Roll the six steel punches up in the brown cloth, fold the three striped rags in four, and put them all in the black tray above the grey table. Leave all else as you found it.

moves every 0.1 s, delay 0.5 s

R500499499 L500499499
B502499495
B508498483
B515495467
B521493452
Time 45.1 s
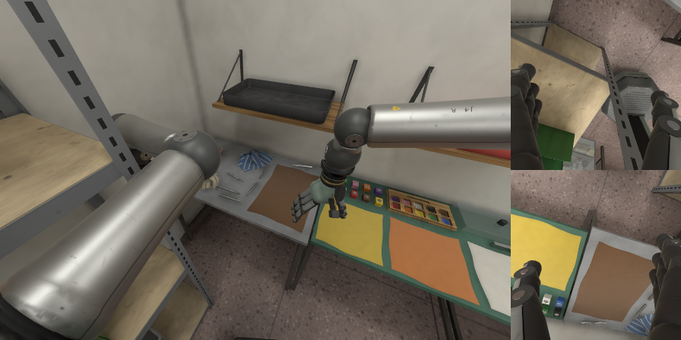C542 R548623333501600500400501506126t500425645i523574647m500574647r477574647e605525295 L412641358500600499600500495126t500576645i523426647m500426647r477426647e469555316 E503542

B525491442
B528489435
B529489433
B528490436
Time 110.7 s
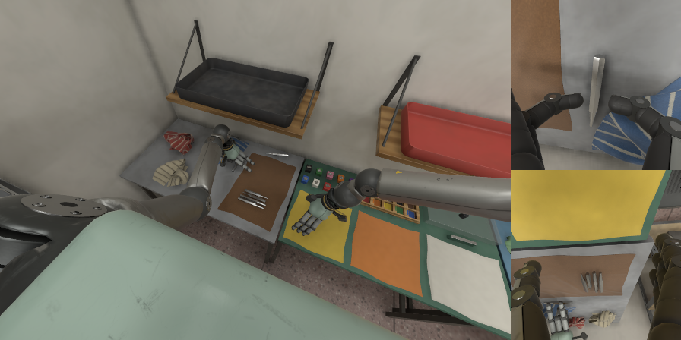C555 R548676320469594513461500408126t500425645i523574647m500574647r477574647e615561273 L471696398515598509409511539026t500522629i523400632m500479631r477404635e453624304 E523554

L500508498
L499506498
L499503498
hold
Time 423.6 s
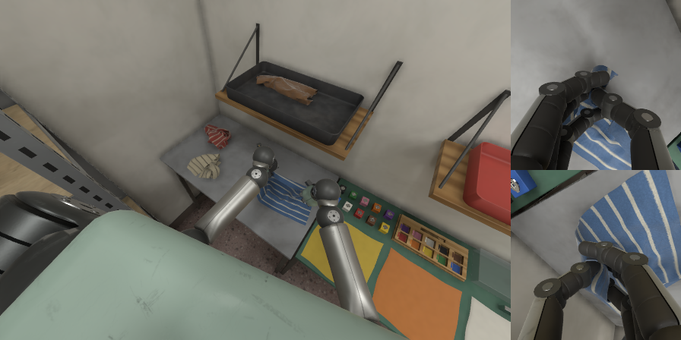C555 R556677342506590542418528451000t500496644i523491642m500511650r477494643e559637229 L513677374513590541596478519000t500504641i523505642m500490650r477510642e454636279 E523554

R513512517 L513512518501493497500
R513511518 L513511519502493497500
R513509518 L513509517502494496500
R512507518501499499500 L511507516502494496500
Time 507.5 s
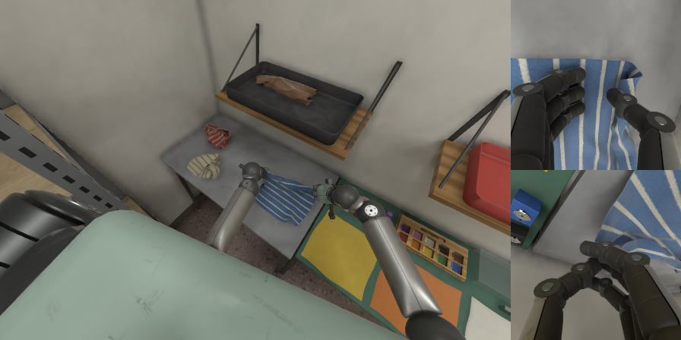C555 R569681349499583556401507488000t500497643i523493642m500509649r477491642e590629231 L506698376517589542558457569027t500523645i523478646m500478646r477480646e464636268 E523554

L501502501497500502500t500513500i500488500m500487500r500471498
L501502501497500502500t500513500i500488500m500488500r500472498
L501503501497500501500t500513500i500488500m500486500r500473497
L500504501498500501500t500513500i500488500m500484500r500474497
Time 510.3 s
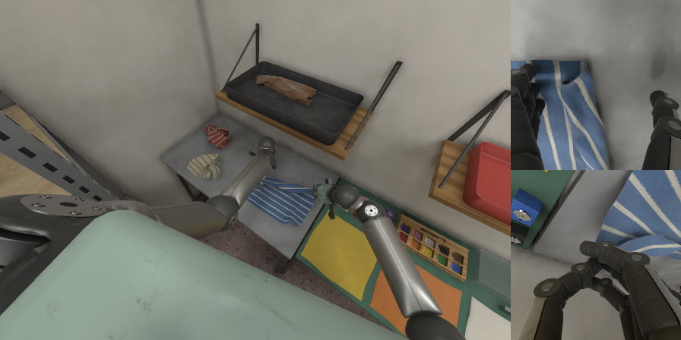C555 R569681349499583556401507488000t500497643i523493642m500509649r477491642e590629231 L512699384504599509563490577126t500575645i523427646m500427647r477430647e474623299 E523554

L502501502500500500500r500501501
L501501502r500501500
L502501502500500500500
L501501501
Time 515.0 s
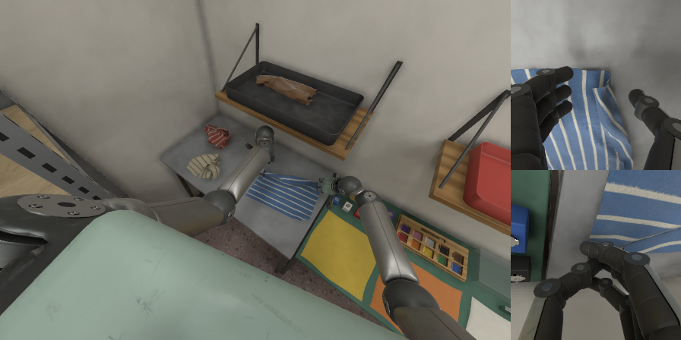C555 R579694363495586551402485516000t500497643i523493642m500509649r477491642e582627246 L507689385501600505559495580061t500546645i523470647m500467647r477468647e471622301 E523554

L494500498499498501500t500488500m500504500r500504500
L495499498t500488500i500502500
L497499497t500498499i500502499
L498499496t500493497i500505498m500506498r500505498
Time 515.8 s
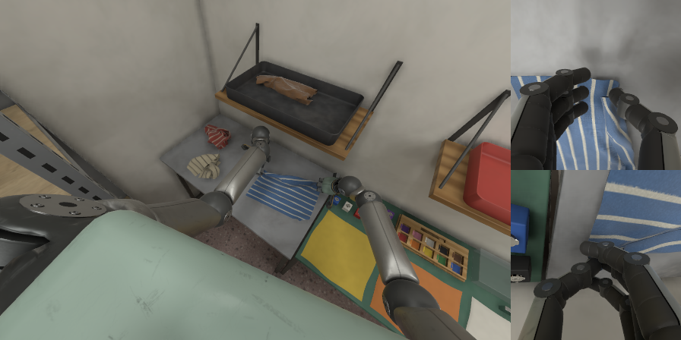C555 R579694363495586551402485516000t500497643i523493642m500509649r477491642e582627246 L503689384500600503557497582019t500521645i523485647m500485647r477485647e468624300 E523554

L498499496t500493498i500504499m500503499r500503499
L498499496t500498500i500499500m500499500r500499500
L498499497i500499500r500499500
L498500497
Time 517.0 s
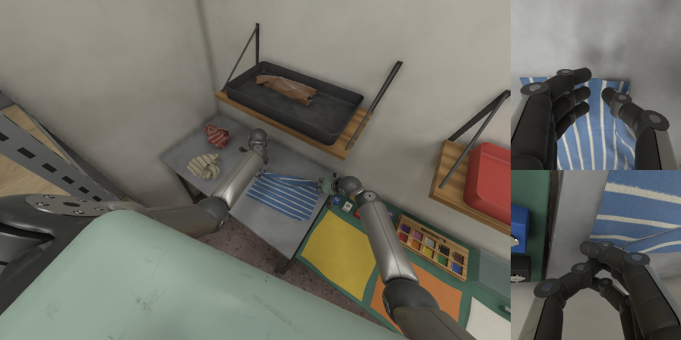C555 R579694363495586551402485516000t500497643i523493642m500509649r477491642e582627246 L500689381500600503557497582012t500516645i523486647m500486647r477486646e466626297 E523554

L497506497
L498506497
L498507496
L499507497
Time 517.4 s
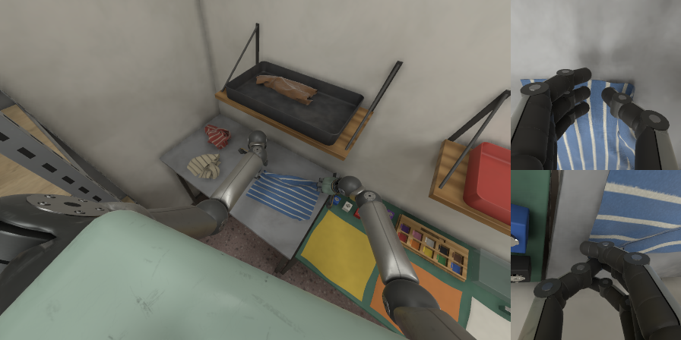C555 R579694363495586551402485516000t500497643i523493642m500509649r477491642e582627246 L500692379500600503557497582012t500516645i523486647m500486647r477486646e465627295 E523554

L499506498
L499505499
L499506499
L500506500
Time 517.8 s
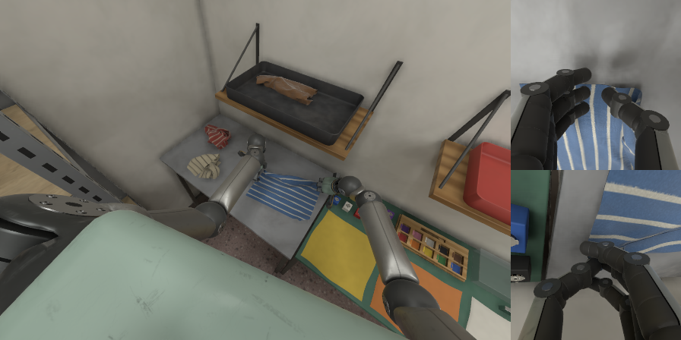C555 R579694363495586551402485516000t500497643i523493642m500509649r477491642e582627246 L499695378500600503557497582012t500516645i523486647m500486647r477486646e465628294 E523554

L500506500
hold
hold
hold
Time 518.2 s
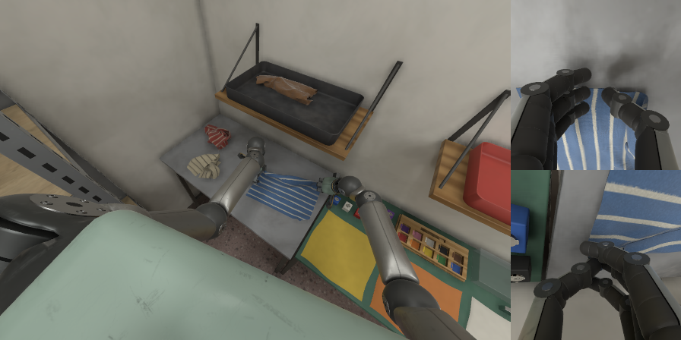C555 R579694363495586551402485516000t500497643i523493642m500509649r477491642e582627246 L498699378500600503557497582012t500516645i523486647m500486647r477486646e465628294 E523554

L501501500499500502500t500502500i500498500m500498500r500497501
L501502501498500503500t500505500i500495500m500495500r500493501
L501502502t500510500i500492500m500491500r500488501
L501501502t500515500i500489500m500489500r500483501
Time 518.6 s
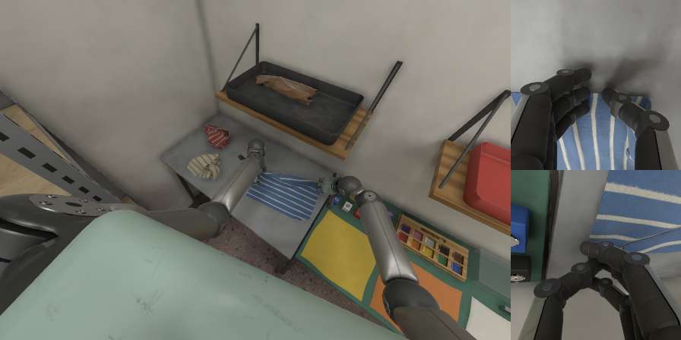C555 R579694363495586551402485516000t500497643i523493642m500509649r477491642e582627246 L499701378500600503557497582012t500516645i523486647m500486647r477487646e466628294 E523554

L501501502500500501500t500519500i500488500m500488500r500479501
L501501501t500522499i500488500m500488500r500477500
L500501501t500522498i500488500m500488500r500476499
L500501501t500520498i500489500m500489500r500478499
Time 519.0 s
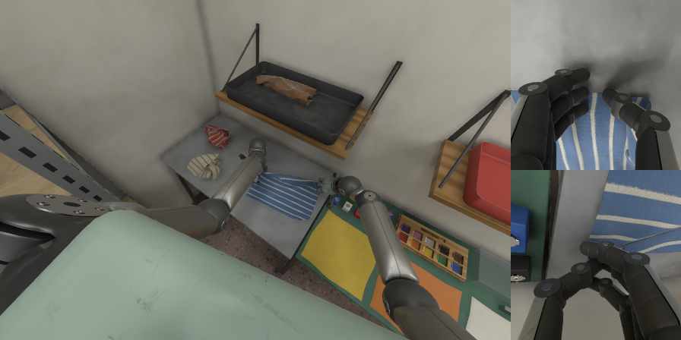C555 R579694363495586551402485516000t500497643i523493642m500509649r477491642e582627246 L499701379498600501557500582018t500518645i523482647m500482647r477484646e467626297 E523554

L501501501t500508499r500483499
L501501501t500498501i500496500m500494500r500490499
L501500501t500493501i500503500m500502500r500502501
L501500501t500486500i500508499m500507499r500512501
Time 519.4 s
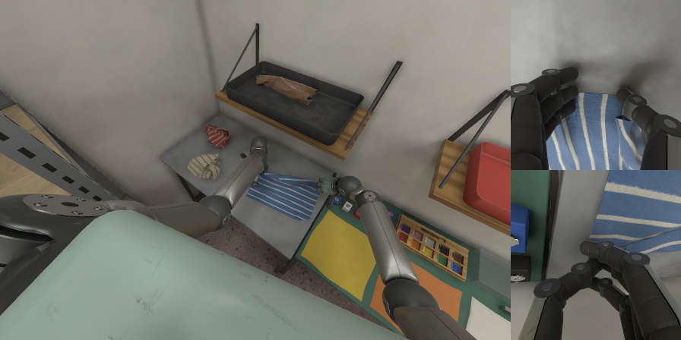C555 R579694363495586551402485516000t500497643i523493642m500509649r477491642e582627246 L500701380497600501557501582053t500539644i523468647m500468647r477462646e468625299 E523554

L501500501t500480499i500512499m500512499r500518502
L501500501t500479497i500511498m500512498r500517500
L502501502t500503501i500493501m500493501r500508501
L502501502r500504501
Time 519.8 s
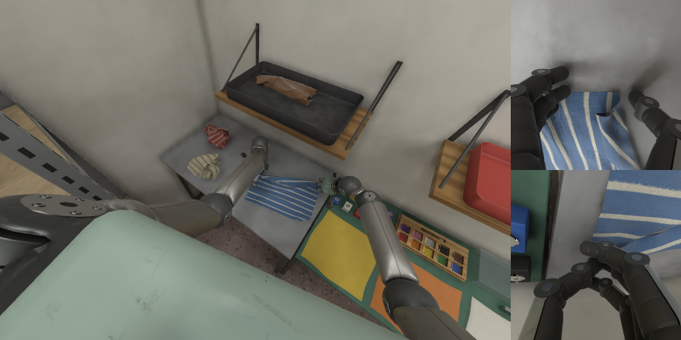C555 R579694363495586551402485516000t500497643i523493642m500509649r477491642e582627246 L501701381497600501557501582066t500545644i523462647m500462646r477447645e469624300 E523554

L501501502i500489501
L501501501t500507501r500502501
Lt500505500
hold
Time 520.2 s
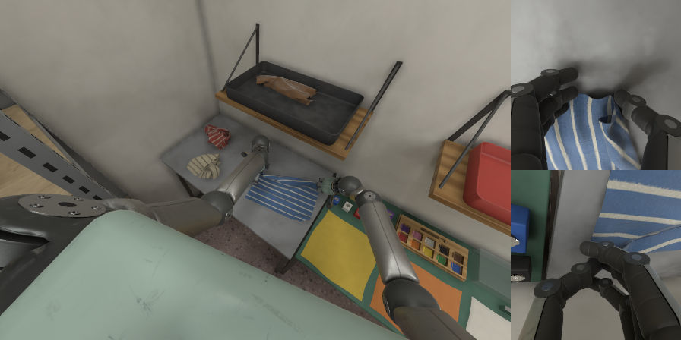C555 R579694363495586551402485516000t500497643i523493642m500509649r477491642e582627246 L502701382497600501557501582038t500528643i523472646m500472645r477462646e470622302 E523554

Lt500503500
Lt500501500
Lt500499500
Lt500499500
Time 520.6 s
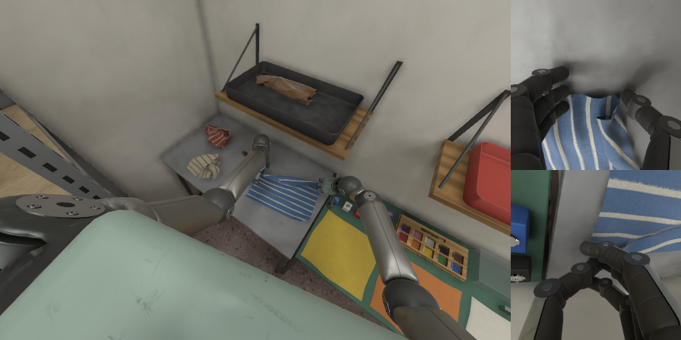C555 R579694363495586551402485516000t500497643i523493642m500509649r477491642e582627246 L502701383497600501557501582060t500540645i523461647m500462647r477460647e470621303 E523554

L499501499t500498500i500502500m500502500
L497497498502500499500t500495500i500505500m500505500r500506500
L494492497t500492500i500509500m500509500r500509500
L493489496t500489500i500511500m500511500r500511500
L493489496t500488500i500512500m500512500r500511500
L494494495t500488500i500512500m500511500r500512500
L495498494t500490500i500505500m500505500r500505500
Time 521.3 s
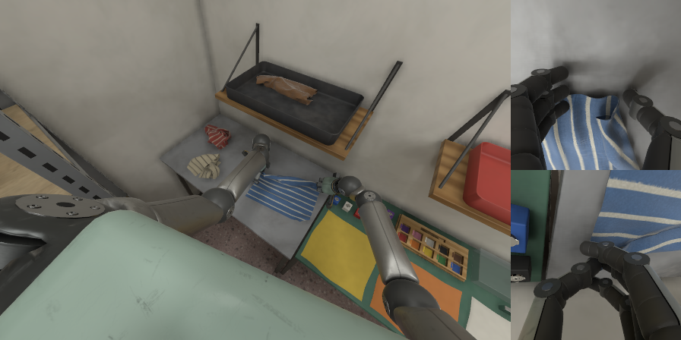C555 R579694363495586551402485516000t500497643i523493642m500509649r477491642e582627246 L502700383497600501557501582059t500540645i523462647m500463647r477462647e470622301 E523554

L496499493t500495500i500505500m500504500r500505500
L496499494i500502500r500501500
L496499494t500494498i500505499m500505499r500505499
L496499494t500499500i500501500m500501500r500501500
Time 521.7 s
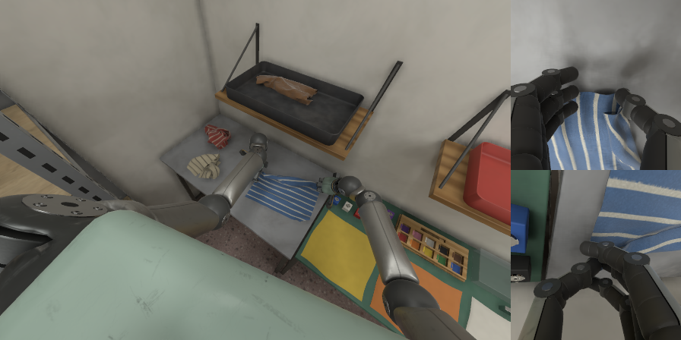C555 R579693363495586551402485516000t500497643i523493642m500509649r477491642e582627246 L499697382497600502557500582035t500529645i523475647m500476647r477475647e467625298 E523554

L497499494500502500500t500494498i500503499m500503499r500503499
L500499495500503500500t500501501i500499500m500499500r500500501
L501500494500504500500
L501500494500504500500t500502501r500499500
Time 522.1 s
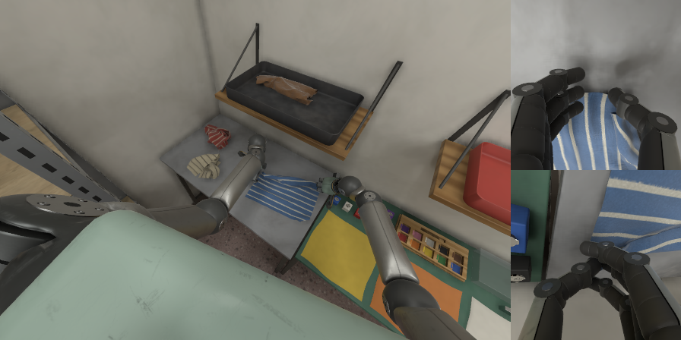C555 R579694363495586551402485516000t500497643i523493642m500509649r477491642e582627246 L497697379497600502557500582026t500523645i523480647m500480647r477479647e465627296 E523554

L501499496500504500500
L502499497500504500500
L502501497500504500500
L502503497500504500500
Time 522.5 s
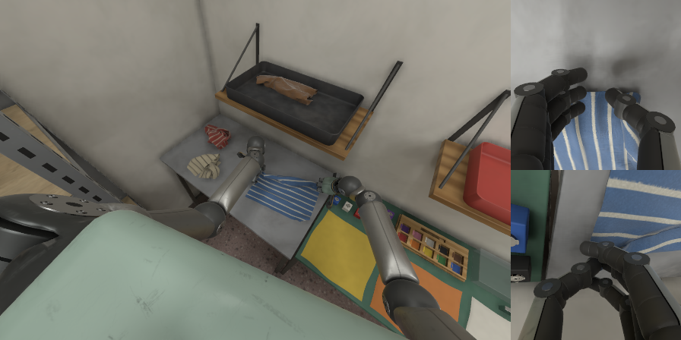C555 R579694363495586551402485516000t500497643i523493642m500509649r477491642e582627246 L497697377498600502560500580022t500521644i523481646m500481646r477480647e464628294 E523554

L501504498
L500503499
L500501499
hold
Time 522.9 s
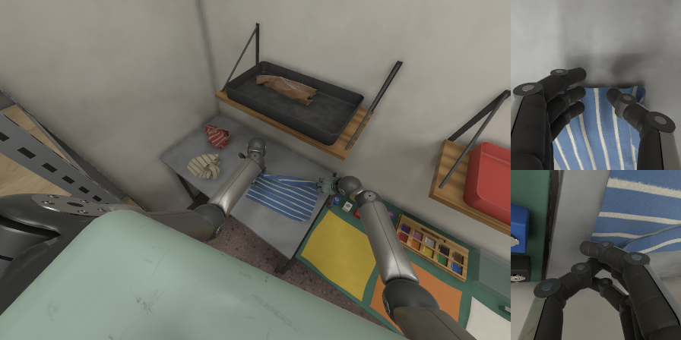C555 R579694363495586551402485516000t500497643i523493642m500509649r477491642e582627246 L498697376498600502565500576024t500522645i523480646m500480646r477480646e464629293 E523554

hold
hold
hold
hold
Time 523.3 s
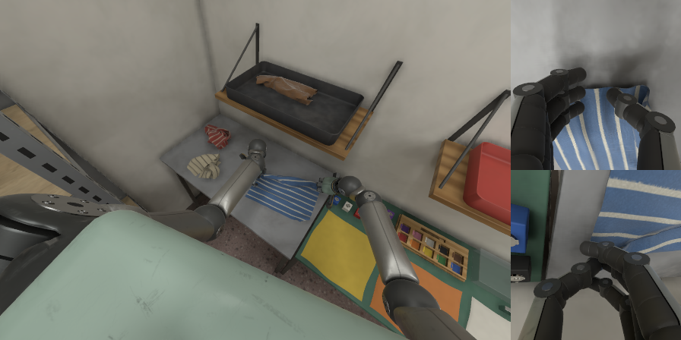C555 R579694363495586551402485516000t500497643i523493642m500509649r477491642e582627246 L498699375498600502566500575024t500522645i523480646m500480646r477480646e464629293 E523554

hold
hold
L501500498499499500500
L502501498499498500500
L502502498499498500500
L501502499499498499500
L500502499
L499503499
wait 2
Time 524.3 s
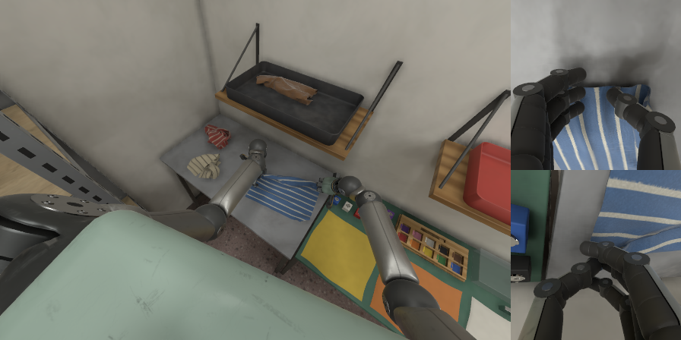C555 R579694363495586551402485516000t500497643i523493642m500509649r477491642e582627246 L499699375497600501565501576024t500522645i523480646m500480646r477480646e465628293 E523554

hold
L500501500t500505500i500496500m500496500r500496500
L501501501t500510500i500492500m500492500r500493500
L501501501t500515500i500489500m500489500r500489500
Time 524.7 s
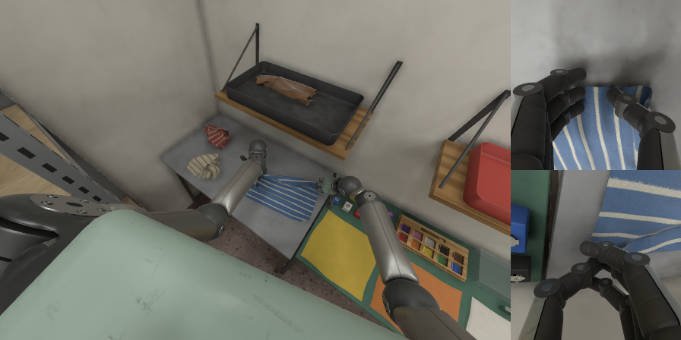C555 R579694363495586551402485516000t500497643i523493642m500509649r477491642e582627246 L500700375498600500564501577023t500521645i523480646m500480646r477480646e466628293 E523554

L501501501t500519500i500488500m500488500r500485500
L501501501t500522500i500488500m500485500r500482500
L501500502t500524499i500488500m500482500r500480499
L501500502t500525498i500488500m500480499r500478499
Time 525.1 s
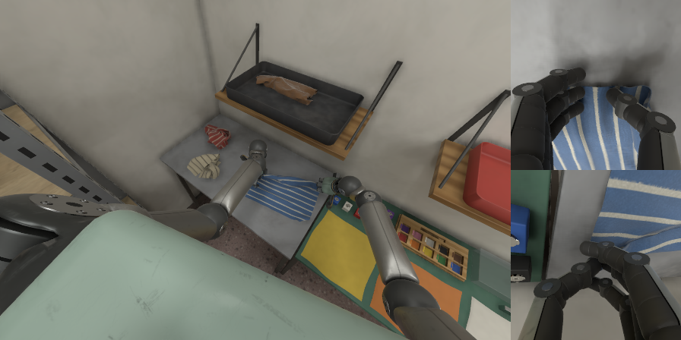C555 R579694363495586551402485516000t500497643i523493642m500509649r477491642e582627246 L500701375499600501564501577028t500523644i523477646m500478646r477477646e466628294 E523554

L502500502t500520498i500489500m500479499r500479498
L502500501t500515499i500493500m500483499r500493500
L502499501t500501501r500504501
L502499501t500493502i500501500m500497500r500504502
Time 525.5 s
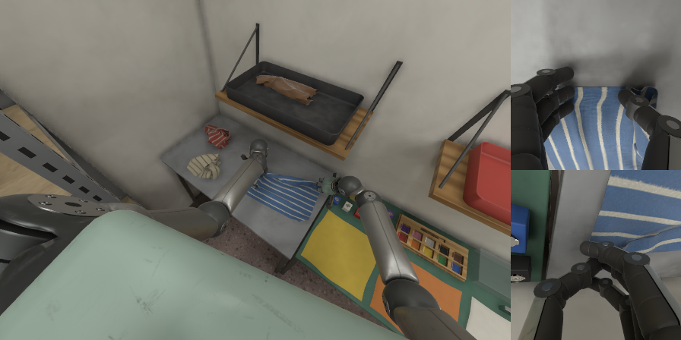C555 R579694363495586551402485516000t500497643i523493642m500509649r477491642e582627246 L501701376498600500564501577060t500541644i523464646m500464646r477461646e467627295 E523554

L502499502t500485502i500504500m500508501r500505501
L501499502t500480501i500508500m500514502r500507501
L501500501t500476499i500511500m500516501r500511501
L501501501t500478498i500510499m500513500r500510500
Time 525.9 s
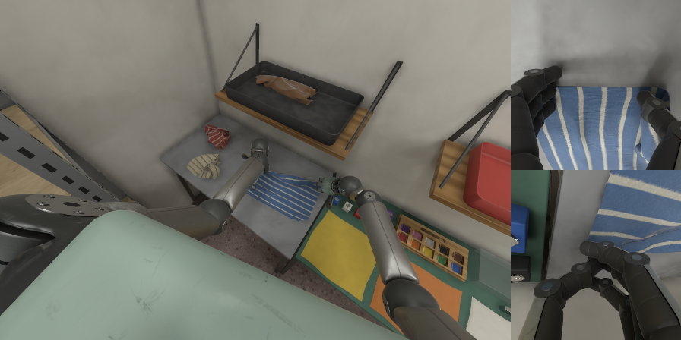C555 R579694363495586551402485516000t500497643i523493642m500509649r477491642e582627246 L501701377498600500564501577098t500559643i523454646m500443645r477446645e468626296 E523554

L501501501t500486499
L501501501t500490498i500509499m500510499r500510499
L501500501t500495500i500508500m500509500r500509500
L501500501t500498500r500508500
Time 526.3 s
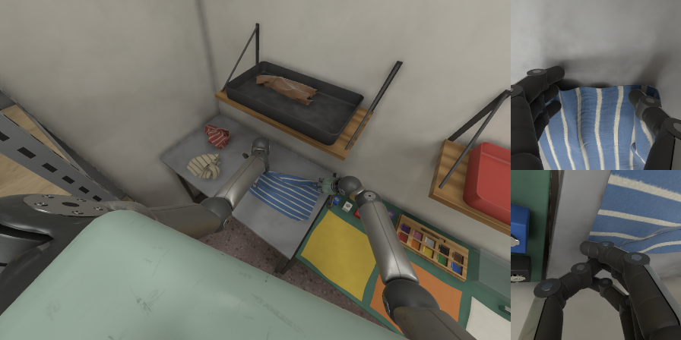C555 R579694363495586551402485516000t500497643i523493642m500509649r477491642e582627246 L502701379499600501564500577071t500542645i523460646m500454647r477453647e469625297 E523554

Lt500500501
Li500503501m500503500r500504500
L500500499t500501501
hold
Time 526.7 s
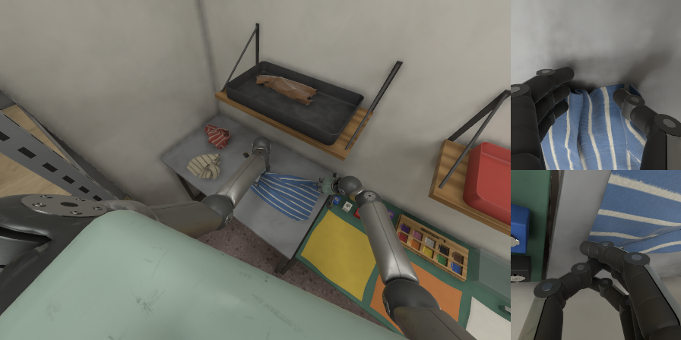C555 R579694363495586551402485516000t500497643i523493642m500509649r477491642e582627246 L503701379498600500564501577045t500527643i523470646m500465646r477462646e470624299 E523554

hold
hold
L498500497503500502500t500502501
L497499495505500503500t500509502i500492501m500494501r500494501
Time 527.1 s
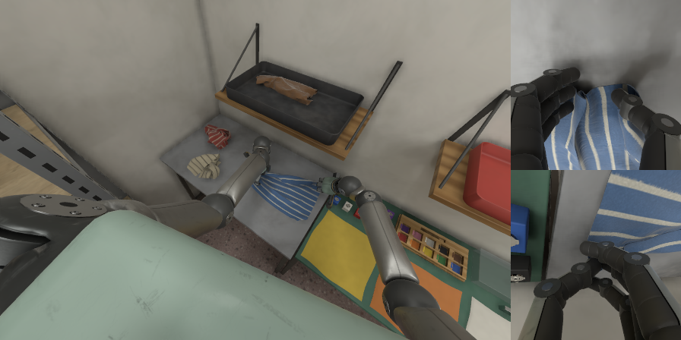C555 R579694363495586551402485516000t500497643i523493642m500509649r477491642e582627246 L504701380498600500564501577040t500527644i523474646m500469646r477467646e470624299 E523554

L497499495t500523502i500476502m500480502r500481502
L497500496501500501500t500529500i500472501m500474500r500475500
L497501496t500528499i500472499m500476499r500474499
L497501496t500519499r500477498
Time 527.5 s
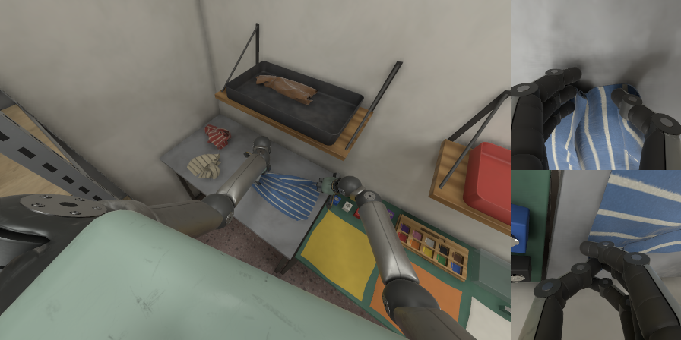C555 R579694363495586551402485516000t500497643i523493642m500509649r477491642e582627246 L504701380497600502564500577040t500527644i523475647m500470646r477468646e469624298 E523554

L497500497t500511499r500483498
L496500497i500496499r500489498
L497499496r500501500
L497499496r500506501
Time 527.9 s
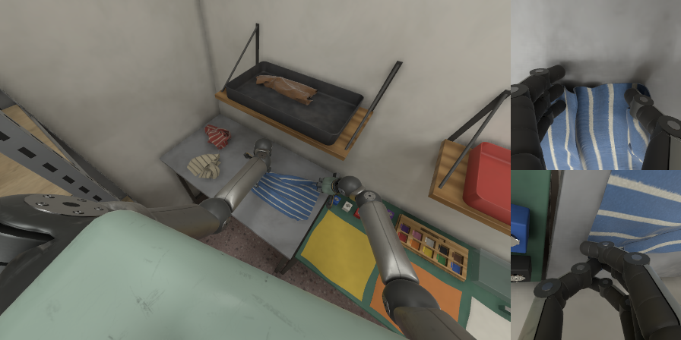C555 R579694363495586551402485516000t500497643i523493642m500509649r477491642e582627246 L503700378495600504564500577087t500552646i523449648m500447647r477448647e468626296 E523554

L497499497r500507502
L497499498
L498499497r500503501
L498499497r500503500
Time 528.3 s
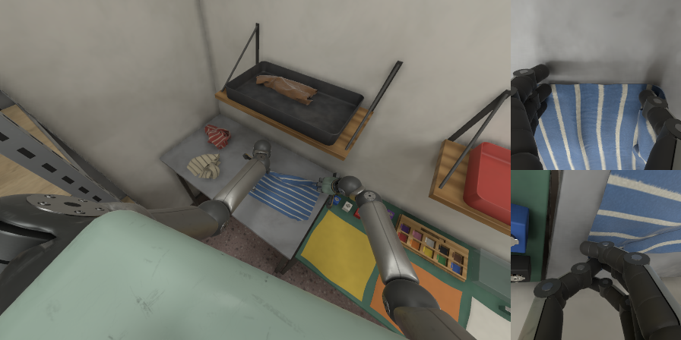C555 R579694363495586551402485516000t500497643i523493642m500509649r477491642e582627246 L502701377495600505564500577104t500562645i523440647m500440646r477432645e467627295 E523554

L497500497
L497500496r500502500
L497500496t500499500
L498500497
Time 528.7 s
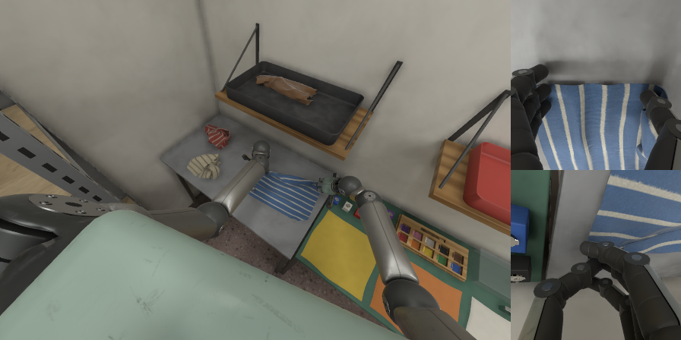C555 R579694363495586551402485516000t500497643i523493642m500509649r477491642e582627246 L501700376495600505564500577105t500562645i523440647m500440646r477438647e466628294 E523554

L498499497
L497499497r500500501
L497500497r500499500
L498500496r500499500
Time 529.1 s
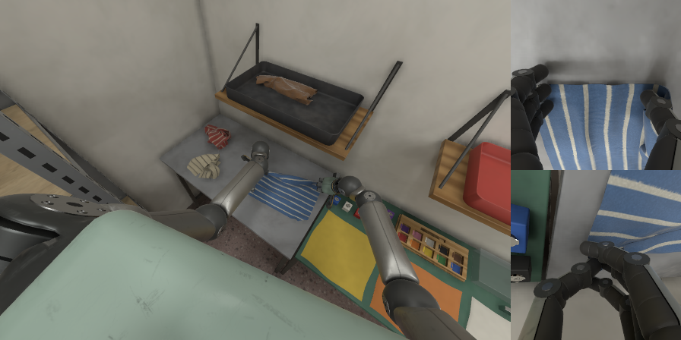C555 R579694363495586551402485516000t500497643i523493642m500509649r477491642e582627246 L500700375495600504564500577105t500563645i523440647m500440646r477441646e465629293 E523554

L498500496r500499500
L497500497r500499500
L498500497
Lr500499500
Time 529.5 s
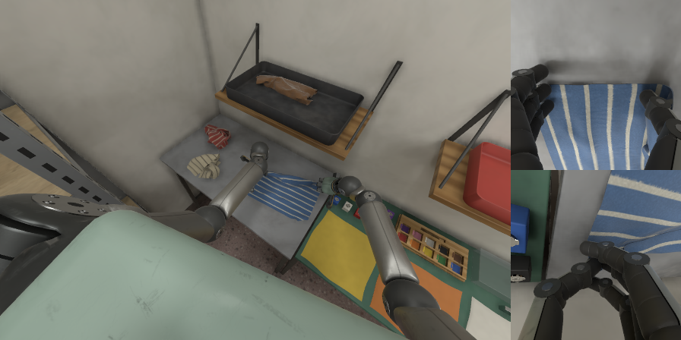C555 R579694363495586551402485516000t500497643i523493642m500509649r477491642e582627246 L499700374495600505564500577104t500562645i523440647m500440646r477441647e464629292 E523554

hold
Lr500499500
hold
Lr500499500
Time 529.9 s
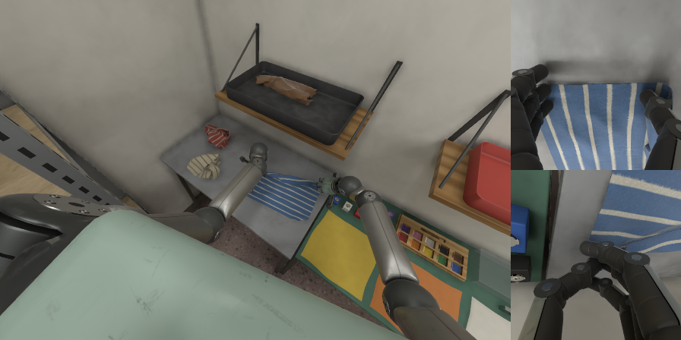C555 R579694363495586551402485516000t500497643i523493642m500509649r477491642e582627246 L498700373495600504564500577104t500562645i523440647m500440646r477440647e463630291 E523554

L499499499500500500500
L500498500497500501500
L501497501495499503500
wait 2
Lr500501500
hold
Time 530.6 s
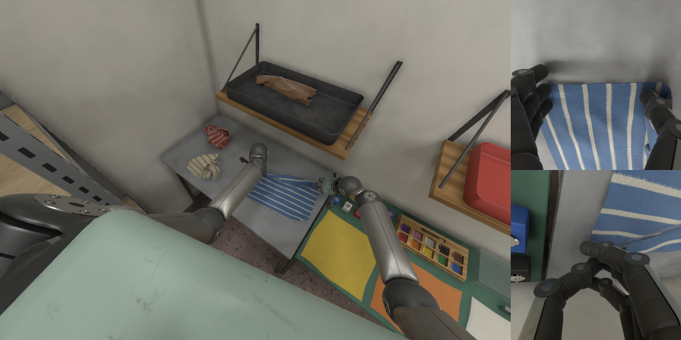C555 R579694363495586551402485516000t500497643i523493642m500509649r477491642e582627246 L498700373494600502564502577104t500562645i523440647m500440646r477439647e464629292 E523554

L499499499
L499499499499500500500
L500499500t500497500i500503500m500504500r500503500
L501499501t500493500i500507500m500507500r500507500
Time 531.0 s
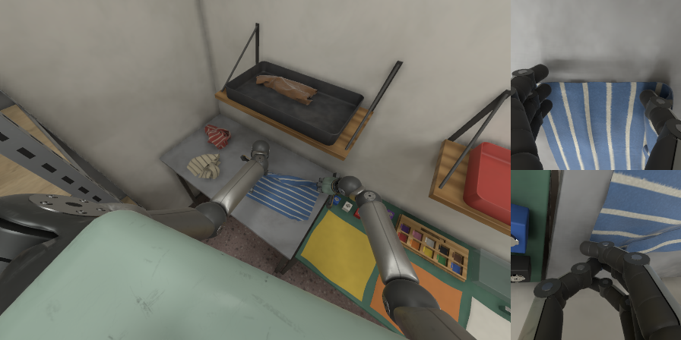C555 R579694363495586551402485516000t500497643i523493642m500509649r477491642e582627246 L499700373492600499563505577104t500562645i523440647m500440646r477439647e464628294 E523554

L501499502499500501500t500490500i500510500m500510500r500510500
L502499502t500490500i500511500m500511500r500511500
L502499501t500491500i500511500m500512500r500511500
L502499501t500493500i500511500m500512500r500512500
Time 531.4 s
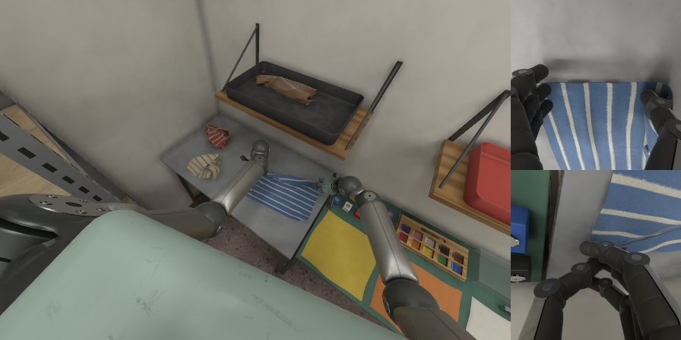C555 R579694363495586551402485516000t500497643i523493642m500509649r477491642e582627246 L498700373492600499563506577103t500562645i523440647m500441646r477440647e465628295 E523554

L501500501t500494500i500512500m500512500r500512500
L501500501t500493500i500512500m500512500r500512500
L502499502t500491500i500512500m500512500r500512500
L502499502499500501500t500490500i500512500m500512500r500512500
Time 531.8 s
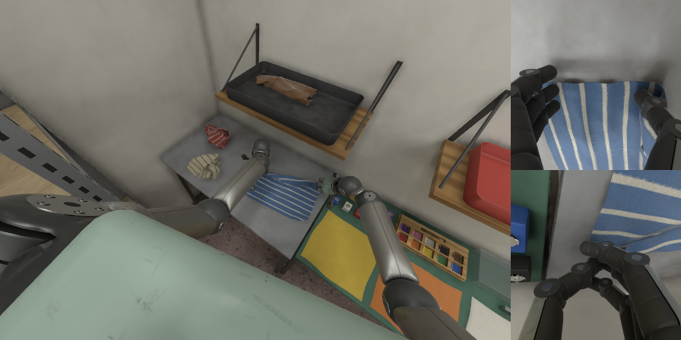C555 R579694363495586551402485516000t500497643i523493642m500509649r477491642e582627246 L499700374492600498563507577082t500553645i523452647m500453646r477452647e466626296 E523554

L502499502t500490500i500512500m500512500r500512500
L501499501t500490500i500512500m500512500r500512500
L501499501t500489500i500512500m500510500r500511500
L501499502t500488500i500505500m500505500r500505500
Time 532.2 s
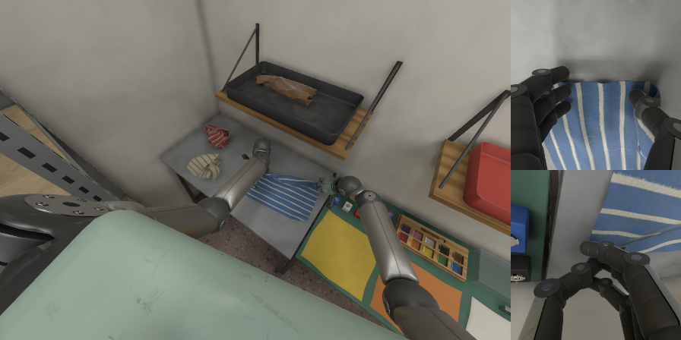C555 R579694363495586551402485516000t500497643i523493642m500509649r477491642e582627246 L500700375492600498563507577062t500546645i523465647m500467646r477466647e467626298 E523554

L502499502t500488500i500505500m500504500r500505500
L502499502499500501500t500488500
L501500501t500491500i500501500m500501500r500501500
L501499501t500493498i500506499m500505499r500505499
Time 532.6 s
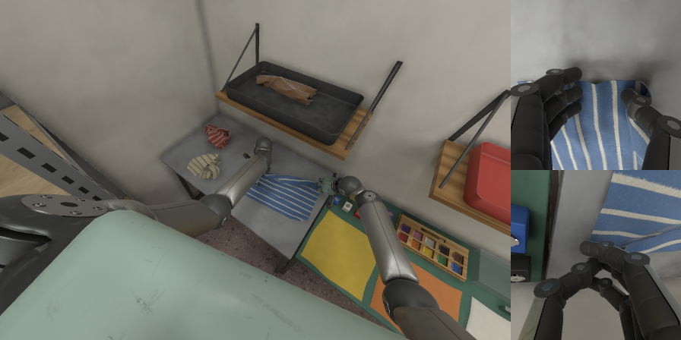C555 R579694363495586551402485516000t500497643i523493642m500509649r477491642e582627246 L501700376491600497563508577038t500536645i523479647m500480647r477479647e468624299 E523554

L501499501t500487495i500511497m500510497r500510497
L501499502499500500500t500483493i500513496m500513496r500513496
L502499502t500487495
L502499502500500501500t500495498i500504499m500505499r500505499
